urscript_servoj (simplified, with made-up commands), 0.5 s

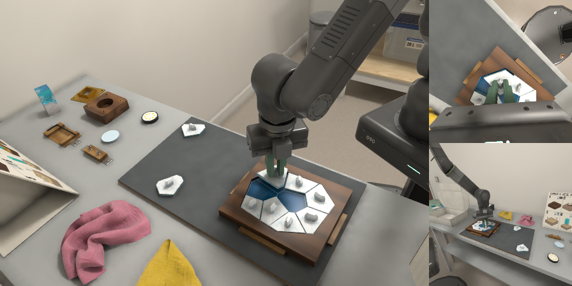R joints -1 36 100 0 44 110, 492 -56 861, 0 0 -100, -95 32 0, 11. Torso joints 421. Base. Camera 787 331 1386, -29 -68 -67, -88 47 -10
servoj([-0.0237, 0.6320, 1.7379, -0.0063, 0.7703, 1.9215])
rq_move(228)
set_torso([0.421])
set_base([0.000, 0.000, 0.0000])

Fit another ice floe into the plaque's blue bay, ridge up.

servoj([-0.0241, 0.6547, 1.7448, -0.0063, 0.7419, 1.9134])
rq_move(255)
